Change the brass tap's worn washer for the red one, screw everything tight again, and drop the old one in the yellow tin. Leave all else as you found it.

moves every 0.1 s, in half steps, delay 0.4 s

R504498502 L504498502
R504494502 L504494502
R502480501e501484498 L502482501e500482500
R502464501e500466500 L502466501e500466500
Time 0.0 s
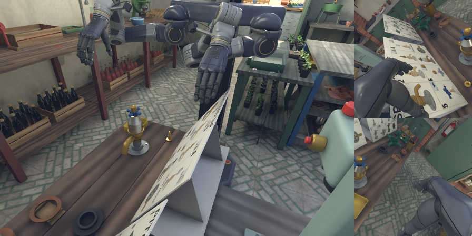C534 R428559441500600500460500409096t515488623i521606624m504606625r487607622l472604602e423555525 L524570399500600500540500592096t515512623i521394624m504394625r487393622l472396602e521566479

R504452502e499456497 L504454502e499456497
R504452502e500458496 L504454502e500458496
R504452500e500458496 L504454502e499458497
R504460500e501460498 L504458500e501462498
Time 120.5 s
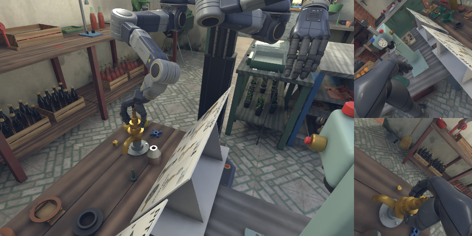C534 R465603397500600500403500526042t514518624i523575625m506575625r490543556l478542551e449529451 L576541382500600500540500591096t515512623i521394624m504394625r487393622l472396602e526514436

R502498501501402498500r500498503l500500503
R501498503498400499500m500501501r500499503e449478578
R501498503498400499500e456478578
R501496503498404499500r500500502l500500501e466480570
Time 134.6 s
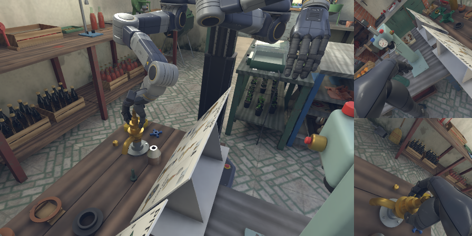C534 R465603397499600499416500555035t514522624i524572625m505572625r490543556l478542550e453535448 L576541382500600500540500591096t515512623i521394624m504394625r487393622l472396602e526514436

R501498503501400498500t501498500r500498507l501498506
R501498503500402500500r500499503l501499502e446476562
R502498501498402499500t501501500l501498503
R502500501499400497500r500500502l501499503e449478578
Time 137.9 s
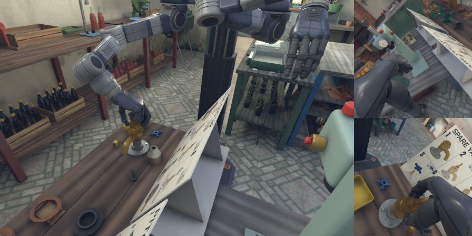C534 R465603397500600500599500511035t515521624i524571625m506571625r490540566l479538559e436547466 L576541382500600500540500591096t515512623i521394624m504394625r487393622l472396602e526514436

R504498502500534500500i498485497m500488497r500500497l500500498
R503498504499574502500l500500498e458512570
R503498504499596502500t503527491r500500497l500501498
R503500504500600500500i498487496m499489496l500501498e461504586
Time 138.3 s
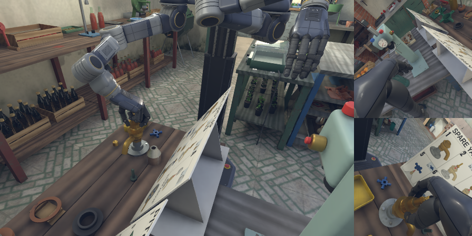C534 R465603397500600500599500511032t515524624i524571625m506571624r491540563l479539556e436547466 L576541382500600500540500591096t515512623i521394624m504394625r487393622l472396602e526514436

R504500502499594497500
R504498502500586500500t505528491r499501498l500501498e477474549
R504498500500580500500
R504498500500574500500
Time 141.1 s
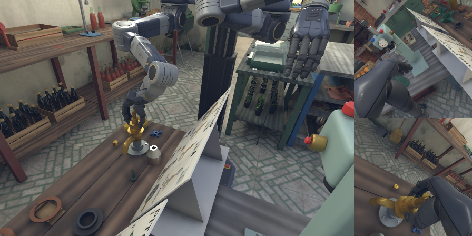C534 R465603398500600500417500556031t515524624i524571625m506570624r490543556l478542551e453540449 L576541382500600500540500591096t515512623i521394624m504394625r487393622l472396602e526514436

R499498502500416500500t501494500i500505500m500505500r500499502l500499501
R500498504501404498500t500496500i500503500m500505500r500496503l501497503e454458537
R500496504501400498500i500501500m501502500r500498506l501498505
R501498503500400500500r500499504
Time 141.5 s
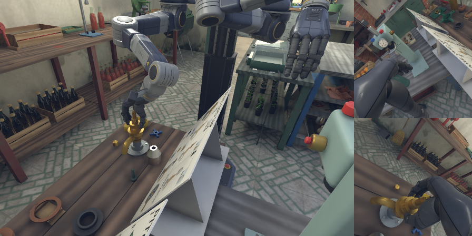C534 R465603397499600500409499541038t515521624i524574625m506574625r490543556l478542551e451534450 L576541382500600500540500591096t515512623i521394624m504394625r487393622l472396602e526514436

R502498501500402500500r500500503l500500502
R502498501500402500500r500500502l500500502
R501498503498400499500r500500502e449480578
R501498503498400499500r500500502l500500502
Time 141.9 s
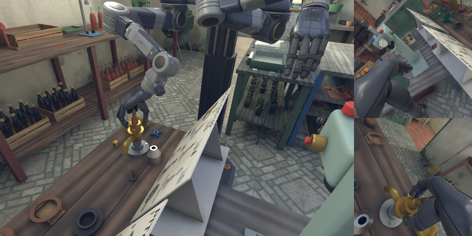C534 R465603397500600500405500467045t515517624i524577625m506577625r490540561l479539555e440526460 L576541382500600500540500591096t515512623i521394624m504394625r487393622l472396602e526514436

R502498501499404497500r500500502l500500502e467478569
R500498500499422497500r500500502
R498496499498438499500r500500502l500500502
R498498499498446499500
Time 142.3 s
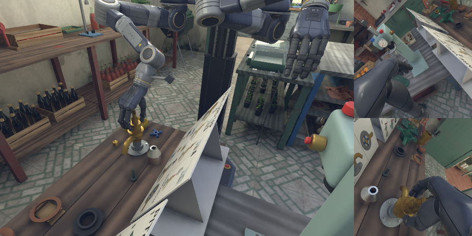C534 R465603398499600501446500416045t515517624i524577625m507577625r490540563l479539557e431523472 L576541382500600500540500591096t515512623i521394624m504394625r487393622l472396602e526514436

R501496498498448499500
R501496498500450500500
R500498500500450500500e484564519
R502500501498450499500e481600524
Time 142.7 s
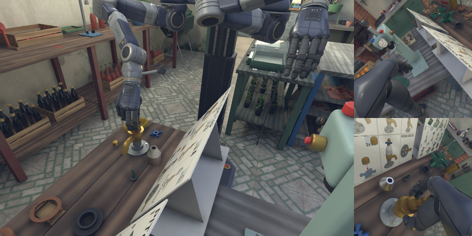C534 R465603398499600501500501400045t515517624i524577625m507577625r490540565l478539559e426519483 L576541382500600500540500591096t515512623i521394624m504394625r487393622l472396602e526514436

R501500503498444499500e493616519
R502498501499432502500e509618496
R502498501499422502500e523602472
R504500502500412500500
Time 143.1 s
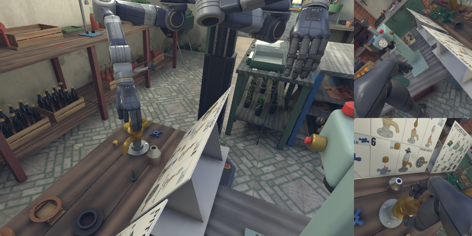C534 R465603397500600501538501407045t515517624i524577625m507577625r490540566l478539560e424523487 L576541382500600500540500591096t515512623i521394624m504394625r487393622l472396602e526513436

R502500501502404501500
R502500501501400503500
R504498502499402502500e551480405
R504496502500434500500
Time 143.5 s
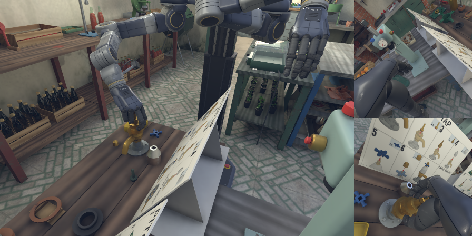C534 R465603398500600500585500447045t515517624i524577625m507577625r490540566l478539560e427550484 L576541382500600500540500591096t515512623i521394624m504394625r487393622l472396602e526514436

R502496501500474500500
hold
hold
hold
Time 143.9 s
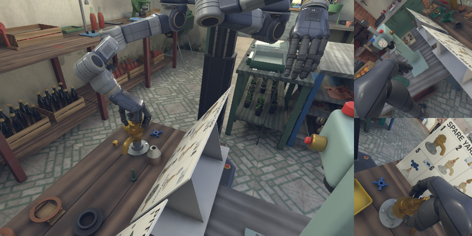C534 R465603397501600500600499509045t515517624i524577625m507577625r490540566l478539560e436548467 L576541382500600500540500591096t515512623i521394624m504394625r487393622l472396602e526514436

hold
Rt500507500i500493500m500494500
Rt500512500i500488500m500489500
Rt500508500i500492500m500492500
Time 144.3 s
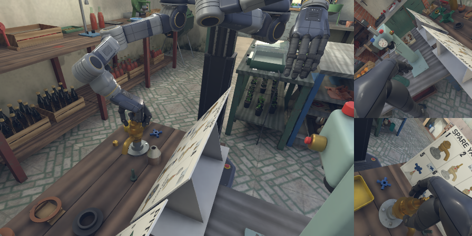C534 R465603398501600500599499511045t515517624i524577625m507577625r490540566l478539560e436548467 L576541382500600500540500591096t515512623i521394624m504394625r487393622l472396602e526514436

Rt501508499i499497499m499498499l501500499
Rt502523493i498490496m499493496r500500497l501500497
Rt503532489i498486495m499488495
R504498502499516502500t503526491i498487496m500490496r500500497
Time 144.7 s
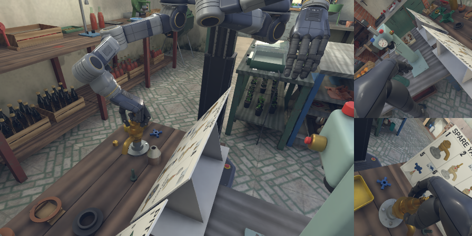C534 R465603397500600500599500511034t515522625i524571626m507570625r490540566l478539560e436547466 L576541382500600500540500591096t515512623i521394624m504394625r487393622l472396602e526514436

R504498502499554502500t503527491i498484496m500487496r500500497l501500498e468508549
R504498502500586500500t504531489i498482495m500486495l501501498
R502498501500600500500t503527491i498484496m500488496r500500497l501500498e458510587
R502498501500598500500t503528491r500500497l500500498
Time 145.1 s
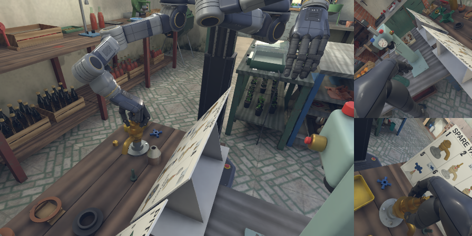C534 R465603397500600500600500509031t514524624i524571625m506570624r490540563l479539557e436547466 L576541382500600500540500591096t515512623i521394624m504394625r487393622l472396602e526514436

R504498502498590499500t504530490m500487496l500500498e474484561
R504498502498584499500t505533488i497482495m499486495r500501497l500500498
R504498500500578500500t506537485i497480494m499484494l500501498
R504498500500572500500t506539484m499483494r499501498e494476508
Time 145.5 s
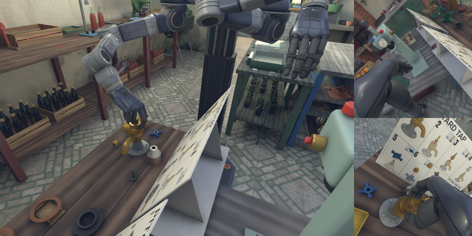C534 R465603398499600501581501441031t514524624i525570625m506570624r491540560l479540554e427549485 L576541382500600500540500591096t515512623i521394624m504394625r487393622l472396602e526514436

R504498502500568500500r499501499
R504498502501570498500r499501499l500501499
R504500500500574500500
R503500499500578500500
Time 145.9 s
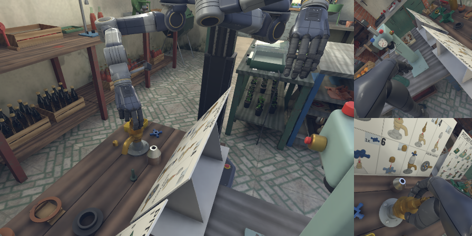C534 R465603398499600501540501408031t514524624i525570625m506569624r491541557l479540552e423544492 L576541382500600500540500591096t515512623i521394624m504394625r487393622l472396602e526514436

R503500499500588500500i496480494r500502499e524516440
R503500499502598501500
R501500498502602501500
R500500500502604501500e554520411
